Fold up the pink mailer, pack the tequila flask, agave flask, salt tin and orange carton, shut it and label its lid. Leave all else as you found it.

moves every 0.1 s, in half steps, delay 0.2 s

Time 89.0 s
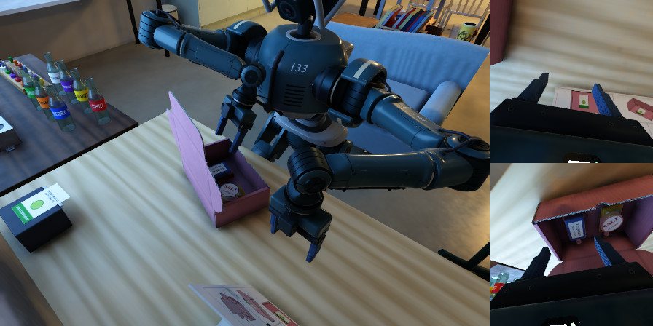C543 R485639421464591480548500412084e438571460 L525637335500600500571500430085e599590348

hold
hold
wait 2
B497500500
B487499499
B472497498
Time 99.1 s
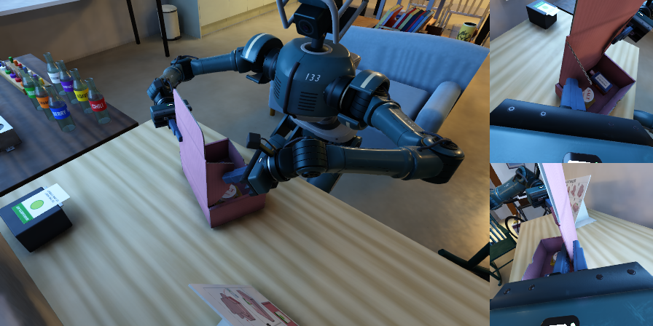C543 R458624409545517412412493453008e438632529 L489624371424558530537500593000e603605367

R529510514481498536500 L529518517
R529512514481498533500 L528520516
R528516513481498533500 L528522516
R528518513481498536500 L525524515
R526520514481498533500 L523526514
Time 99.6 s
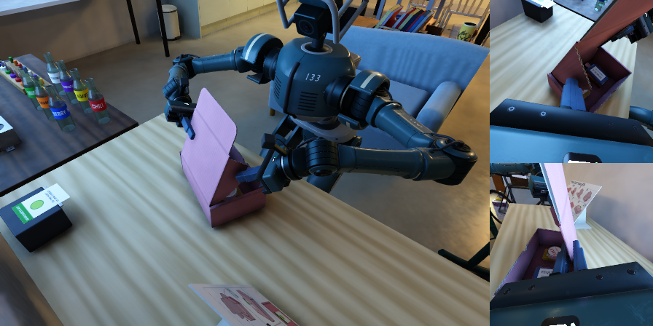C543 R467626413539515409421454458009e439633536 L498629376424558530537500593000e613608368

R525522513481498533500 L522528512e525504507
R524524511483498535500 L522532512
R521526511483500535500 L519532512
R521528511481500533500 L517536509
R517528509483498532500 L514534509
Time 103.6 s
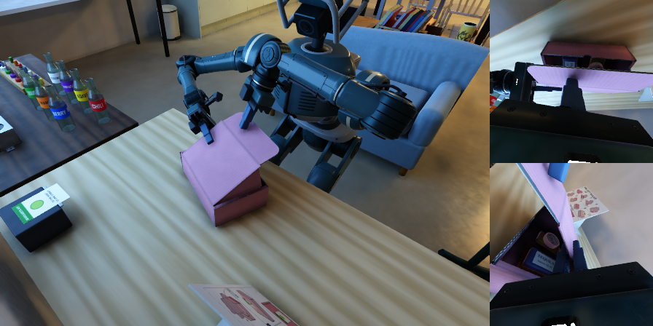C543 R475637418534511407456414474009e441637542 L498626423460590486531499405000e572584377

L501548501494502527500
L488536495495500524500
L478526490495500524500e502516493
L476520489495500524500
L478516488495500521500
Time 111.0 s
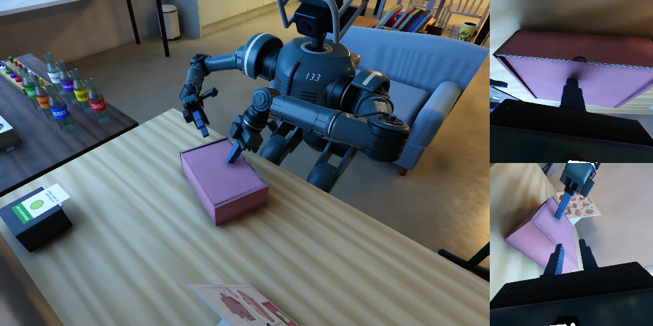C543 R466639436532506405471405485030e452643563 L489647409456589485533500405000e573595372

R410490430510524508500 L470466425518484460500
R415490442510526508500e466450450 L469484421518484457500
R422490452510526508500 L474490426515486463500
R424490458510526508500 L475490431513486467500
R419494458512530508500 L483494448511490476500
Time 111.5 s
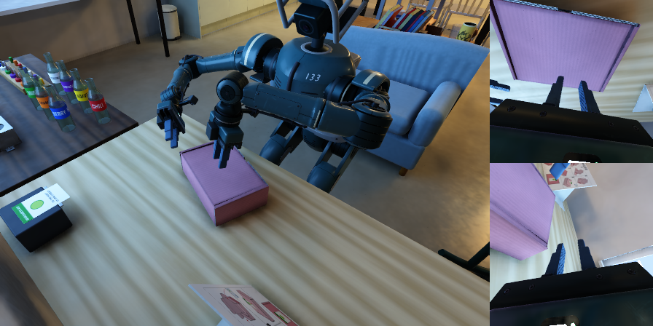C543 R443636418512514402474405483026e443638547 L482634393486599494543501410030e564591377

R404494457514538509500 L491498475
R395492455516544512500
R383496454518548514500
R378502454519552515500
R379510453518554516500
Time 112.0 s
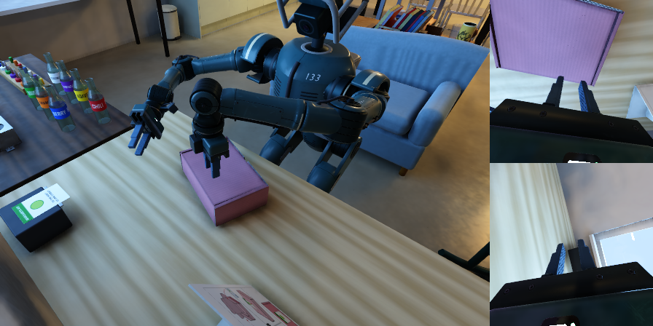C543 R418634406479526406476405479026e439633533 L479632385500600500548500412030e553592383

R385516447516550515500
R394524439514540512500
R418522445511528509500
R458514471507516505500
R489504494
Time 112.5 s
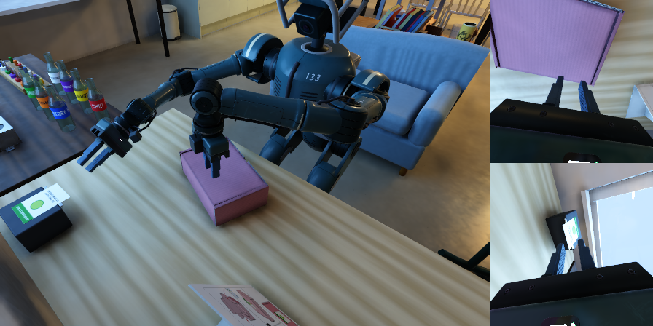C543 R386639390439534429477406475026e443633499 L479632385500600500548500412030e553592383

R499502501
hold
hold
R486522488500498500500
R473544476
R466550469500496500500 L500500500
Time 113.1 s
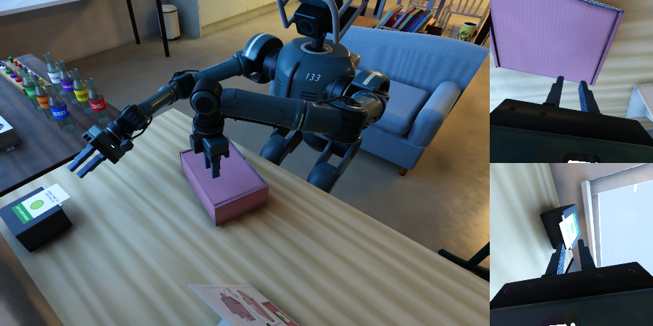C543 R384641388437534430477406474026e444633496 L479632385500600500548500412030e553592383

R466538466
R469522466
R473510467500498500500
R480502478500500500500
hold
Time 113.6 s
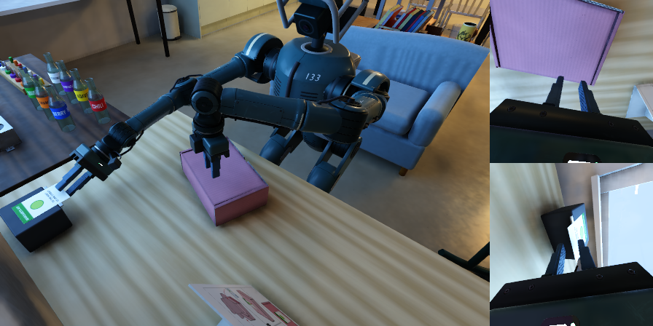C543 R375650379439534429477406474026e452630480 L479632385500600500548500412030e553592383

hold
hold
hold
R500500500500500500474
hold
hold
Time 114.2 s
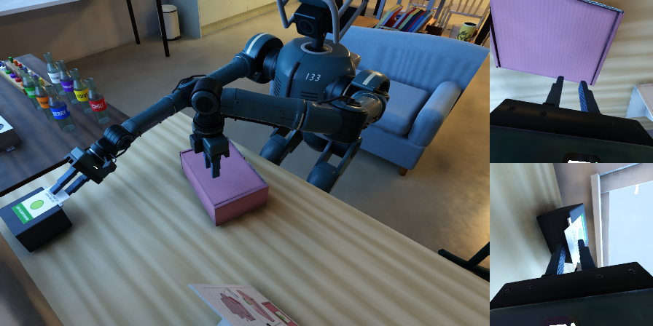C543 R374650378438534429477406474026e455628475 L479632385500600500548500412030e553592383

hold
hold
hold
R501520501
R501514501
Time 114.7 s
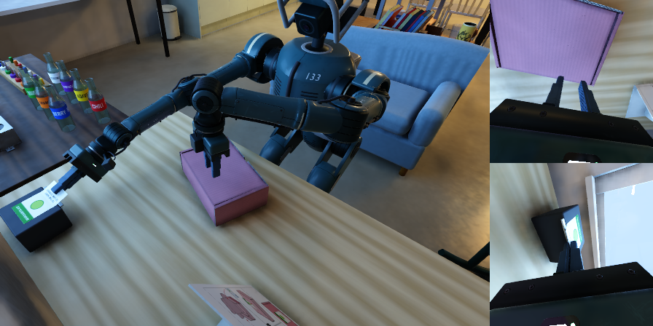C543 R374647378438532429478405476000e455627475 L479632385499600500548500412030e553592383

R501506501
R501494501
R503482503
R504466504
R507454507
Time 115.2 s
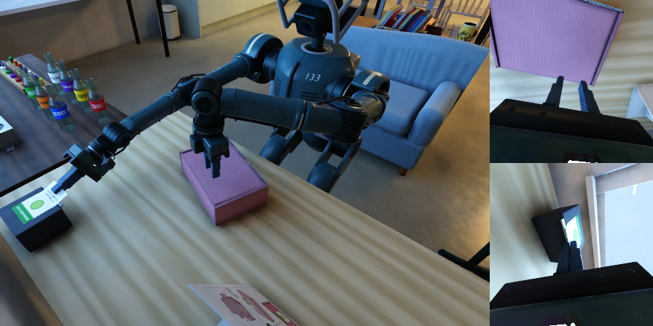C543 R374647378438534429477406475000e455627476 L479632385500600500548500412030e553592383

R508442512
R509438513
R508458509
hold
hold
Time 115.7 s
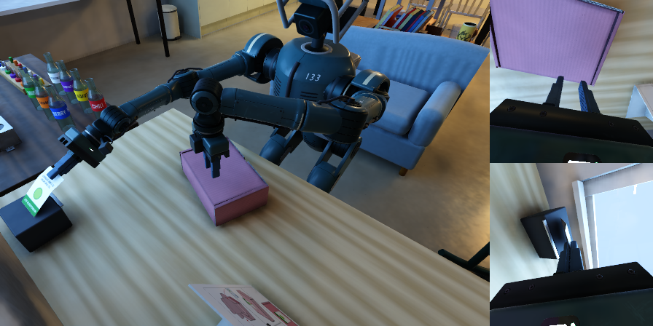C543 R375634381438534429478406474000e449623483 L479632385500600500548500412030e553592383

R500500500
hold
R504498502
R532490509
R561480520
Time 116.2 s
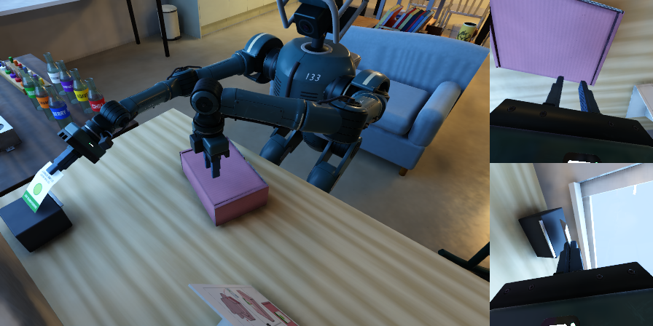C543 R376632381438534429477406474000e448623484 L479632385500600500548500412030e553592383

R576474528
R592470533
R607468538
R615466544
R615468547
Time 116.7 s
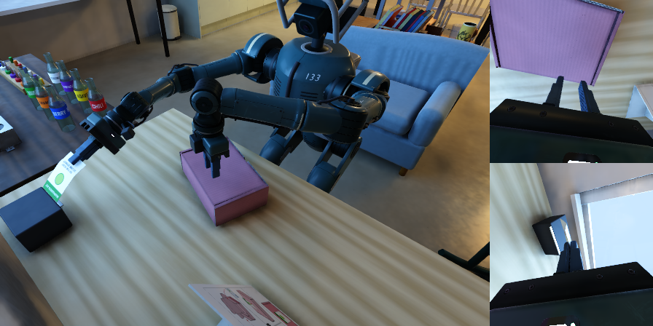C543 R392626386438534429478406474000e442626496 L479632385500600500548500412030e553592383

R612470550499500499500
R612472552
R612476552
R612478555500502500500
R610482559500504500500
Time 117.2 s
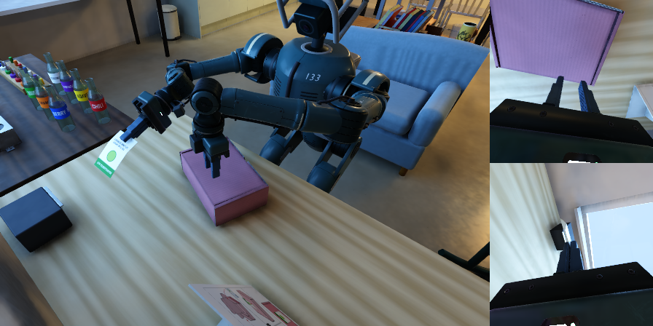C543 R424618400439534429478406474000e439626506 L479632385500600500548500412030e553592383

R610486562500506500500e502478482
R609494564501512499500e504450469
R604506562501518499500e512420454 Le500500500
R586518541500522500500e523420439
R570528518500524500500e534436424
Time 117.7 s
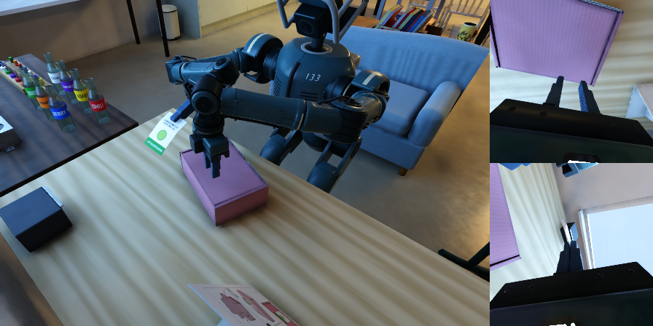C543 R454614416435534432476406476000e440620504 L479632385500600500548500412030e553592383

R561534505501522499500e549402429
R566540489501522499500e573372423
R577548469500524500500e604392401
R579562456500518500500e614438397
R569578460500510500500e603470415
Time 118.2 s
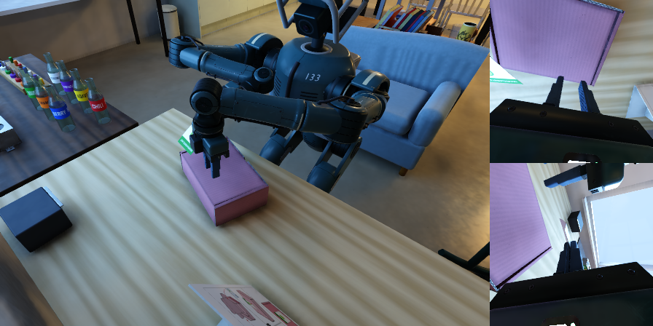C543 R474622420423534446472406481000e451595485 L479632385500600500548500412030e553592383

R544578474e581484443 L489510521
R520568487e557488468 L473530557
R504546499500500497500e532490485 L464546576
Re510494496 L468556572
R500504500 L478556550
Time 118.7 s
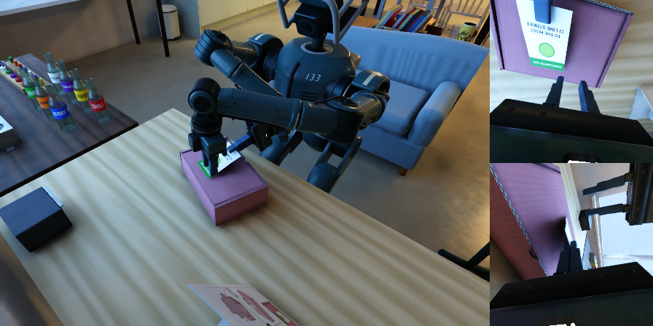C543 R488641412418533454471406484000e476585465 L477635391500600500548500412030e551593384

L489550524
L497534508
L500516503
hold
hold
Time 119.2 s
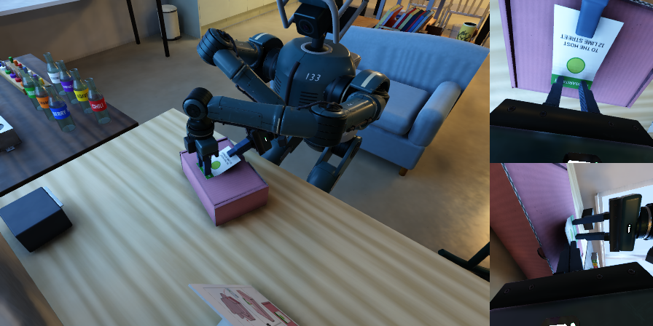C543 R488644412418534454470406484000e477584464 L472647402499600499549500413030e545597387

R503498500500500500514e508492500
R506498500e516484499
R519496509e527476497
R536494519e541470495
R547496525e550472493
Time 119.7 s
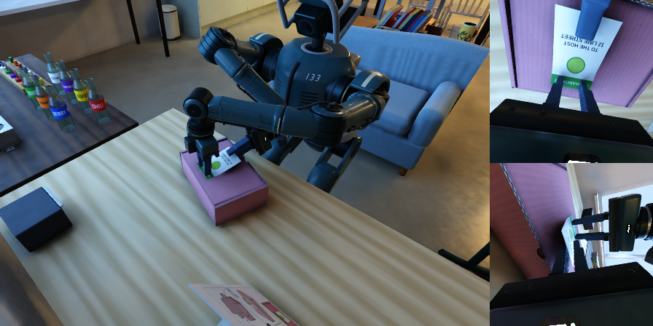C543 R488644412418534455470406484014e478583465 L472647402499600499549500413030e545597387

R548502527e556478490
R532522517e550488487
R510540505e531506483 L501512501
R494536497 L508512506
R489522494 L518512511
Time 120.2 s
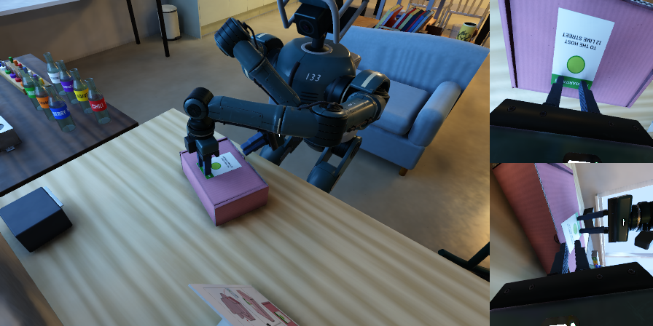C543 R499645418418534454470406484014e491577462 L472647402499600499549500413030e545598387

L532512517
L543512523
L548512527
L548512527e529494482
R494500497 L548512527e526494484
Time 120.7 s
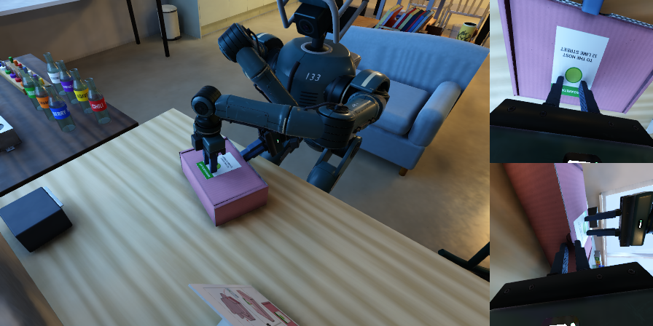C543 R499650417418534454470406483014e493579460 L477648405498600498548499412030e549597384

L550512528e528498483
L550512528e526498484
L547512525e523498487
L532512517
hold
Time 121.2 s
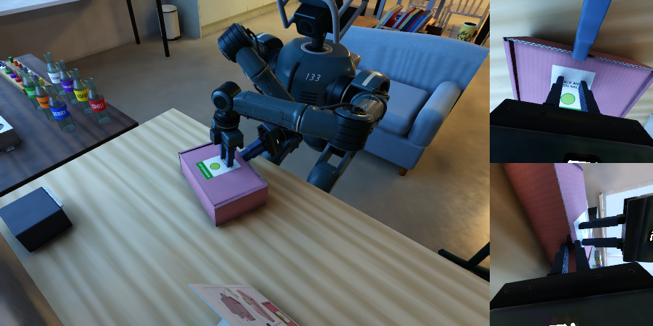C543 R498650417418534454470406484014e493579460 L488648411498600498548500413030e557594379

hold
R498474504500500500540 L506480500504500496530
R501450513503500497540 L510448493
R496442531514500479540 L525422462
R485446549523500460500e420436591 L545420430
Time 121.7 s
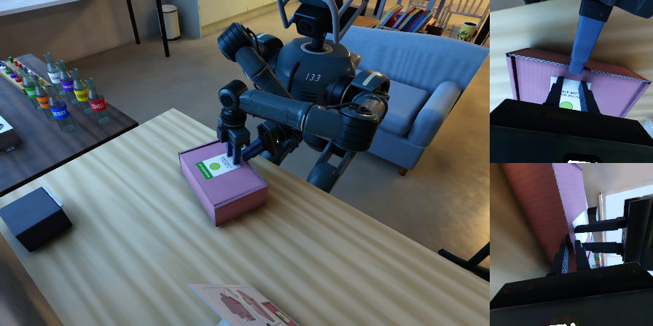C543 R498648417418534454470406484019e492578461 L492647413500600499548500412033e559594378

R479450560528502448500e404444614 L557428408
R478450565531502445500 L563436403499500499500
R477450567533500444500 L566440397
R480454564531500448500 L562444404e566490489
R488472540519500467500 L540464440
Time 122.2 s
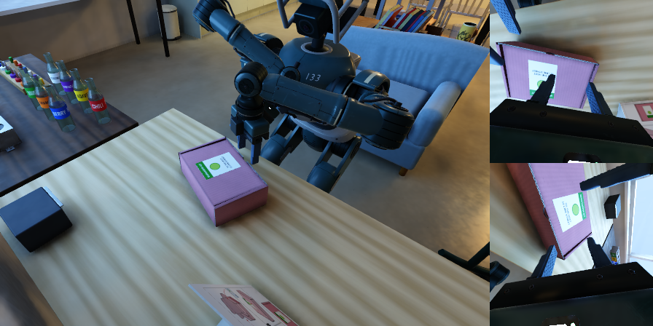C543 R495633430437569465440428467059e471566485 L504627395500600500548500412060e575588374

R496492514 L514488479
R499500501
hold
hold
hold
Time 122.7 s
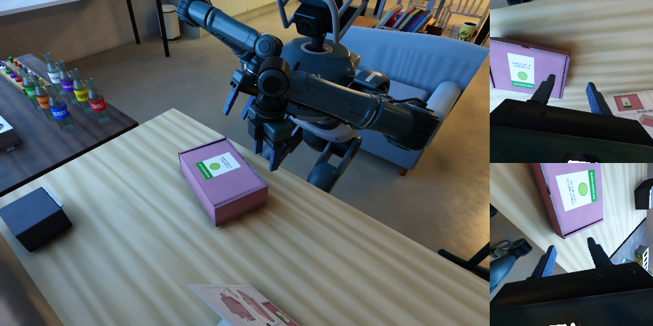C543 R492626439457587475424450458059e458569500 L513619382500600500548500412060e584587372

hold
hold
hold
hold
hold
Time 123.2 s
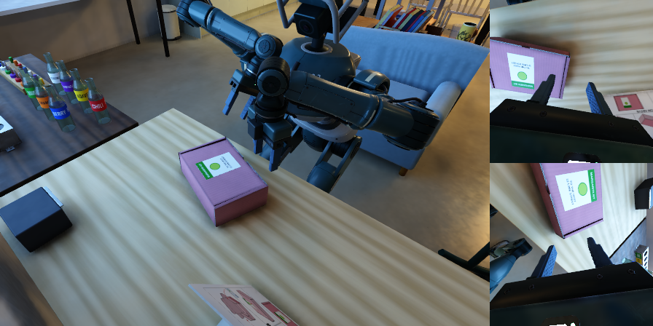C543 R492626439456587475424450458059e458569500 L513619382500600500548500412060e584587372

hold
hold
hold
hold
hold
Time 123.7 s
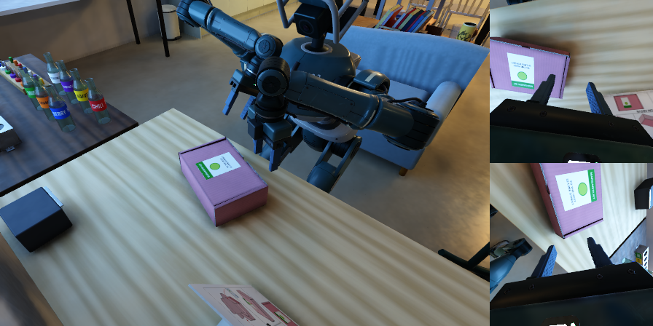C543 R492626439456587475424450458059e458569500 L513619382500600500548500412060e584587372

done
